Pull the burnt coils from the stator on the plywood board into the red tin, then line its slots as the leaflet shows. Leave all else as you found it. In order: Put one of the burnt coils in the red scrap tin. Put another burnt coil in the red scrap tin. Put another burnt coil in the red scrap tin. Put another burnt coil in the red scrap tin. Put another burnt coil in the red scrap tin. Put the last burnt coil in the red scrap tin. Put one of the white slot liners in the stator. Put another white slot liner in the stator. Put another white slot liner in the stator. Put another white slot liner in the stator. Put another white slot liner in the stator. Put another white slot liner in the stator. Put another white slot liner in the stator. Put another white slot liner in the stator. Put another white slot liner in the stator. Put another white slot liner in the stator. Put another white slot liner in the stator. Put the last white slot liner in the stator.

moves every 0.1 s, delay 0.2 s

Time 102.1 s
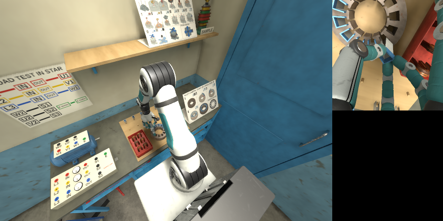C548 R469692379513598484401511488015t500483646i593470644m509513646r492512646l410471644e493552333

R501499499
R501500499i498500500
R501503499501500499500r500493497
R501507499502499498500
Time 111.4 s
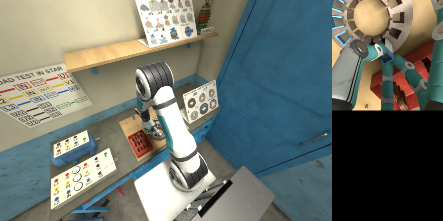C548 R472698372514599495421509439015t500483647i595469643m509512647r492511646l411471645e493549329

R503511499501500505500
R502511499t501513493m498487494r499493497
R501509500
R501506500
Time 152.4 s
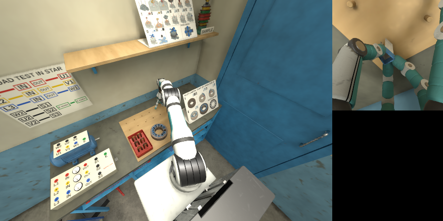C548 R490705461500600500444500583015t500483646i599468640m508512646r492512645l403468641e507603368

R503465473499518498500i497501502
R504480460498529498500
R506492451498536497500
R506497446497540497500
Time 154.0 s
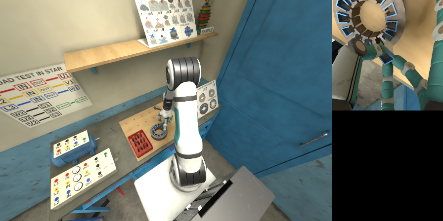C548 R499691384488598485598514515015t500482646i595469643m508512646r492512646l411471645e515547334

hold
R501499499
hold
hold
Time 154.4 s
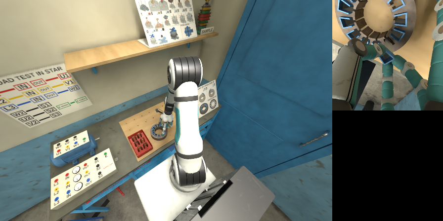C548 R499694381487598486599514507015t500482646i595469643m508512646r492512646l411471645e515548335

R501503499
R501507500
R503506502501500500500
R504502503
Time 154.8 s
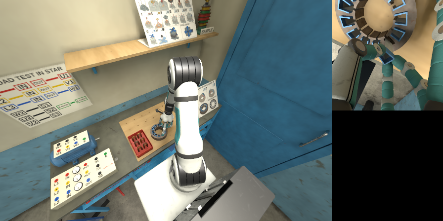C548 R499695381487598485599514507015t500482646i594469643m508512646r492512646l411471645e515549336

R502502501502500499500
R499503497504500497500
R497505494507500495500m498491495r502493497
R496505493510500493500
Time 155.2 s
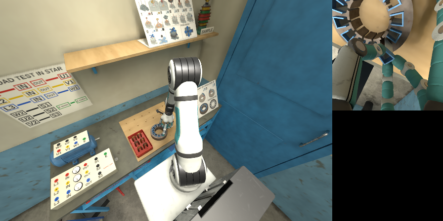C548 R500697382488598488599513508015t500482646i595469643m508512646r492512646l411471645e514549336

R496507494510500493500
R497509495508500495500
R499511497
R500511498
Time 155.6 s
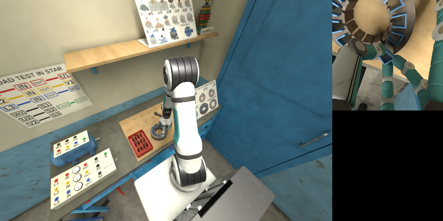C548 R499700380496600499600504509015t500482646i594469643m509512646r492512646l411471645e511547334

R501509500
R501506499
R501503499
hold
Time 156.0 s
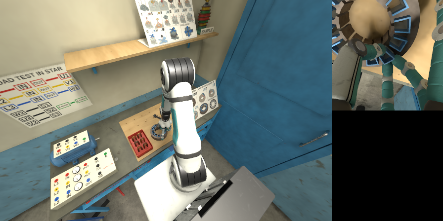C548 R498705380498600502600502509015t500482646i594469643m509512646r492512646l411471645e510550336

hold
Rt500505497m499496498r501497498
R500499499t500501500m500500501r500500501
Rt500499500m500501500r500501500
Rm501501500r499501500
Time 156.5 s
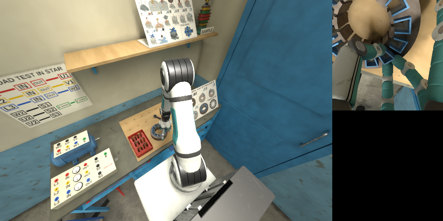C548 R498705380498600502600502509015t500482646i594469643m509511646r492511646l411471645e509550337

Rt500499499
R501498499i501500499m502501500r498501500l498499499
R501492499t500495500i502499499m504505500r496505500l497499499
R500484499t500490500i510497493m508510500r493509500l487496493
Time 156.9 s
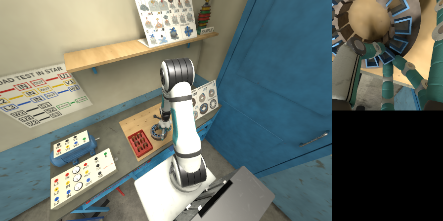C548 R498705380498600502600502509019t500480646i594469643m509513646r491513646l411471645e509550336

R498470500500500499500t500489500i511496492m507510500r493510500l484495491
R493459502t500494501r494507501l485495490
R480457504499500499500t500499501i510497492r497504501l488496491
R468462506i508497493l495498495
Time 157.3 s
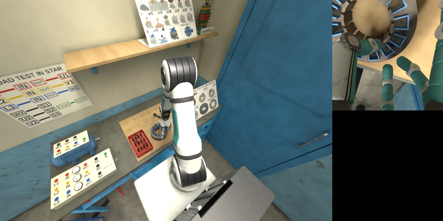C548 R498698380499600502600501509036t500471646i601467639m515520646r486520646l400468640e510546331

R459467509498500500500t500501500l494498495
R459470509498500500500
R467477507l497499497
R477484504i501500499
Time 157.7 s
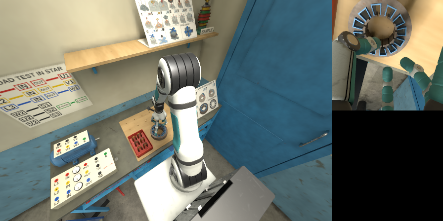C548 R483680383500600501600500509043t500470647i611464630m517524646r483523646l389464631e507540320

R489491502
hold
R501499500
hold
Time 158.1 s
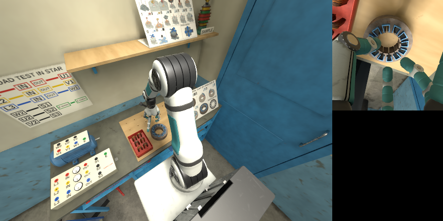C548 R475674385500600500600500509043t500470647i612463629m517524646r483523646l388463629e506540319

hold
hold
R502500500
hold
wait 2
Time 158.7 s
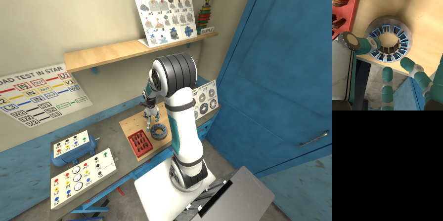C548 R475674385500600500600500509043t500470647i613463629m517524646r483523646l387463629e506540319

hold
hold
hold
hold
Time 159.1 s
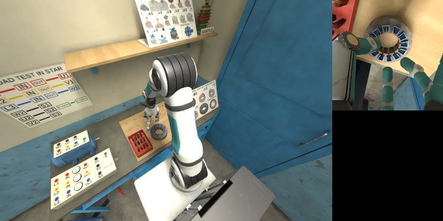C548 R475674385500600500600500509043t500470647i613463629m517524646r483523646l387463629e506540319

hold
hold
hold
hold
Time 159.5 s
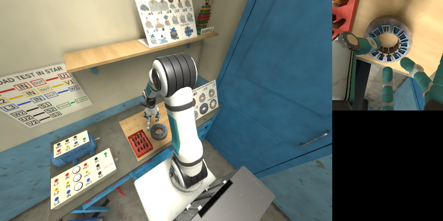C548 R475674385500600500600500509043t500470647i613463629m517524646r483523646l387463629e506540319

done
